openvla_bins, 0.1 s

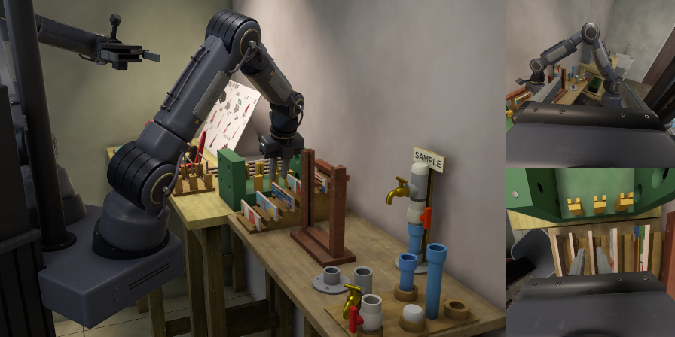R 70 18 1481, -7 84 54, 94 -13 32, 22. L -306 -291 1396, 63 28 -72, -77 12 -62, 110. Base. Camera 592, -3 -95 -30

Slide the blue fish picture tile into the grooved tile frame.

128 135 130 128 128 128 50 128 128 128 128 128 128 255 128 128 128
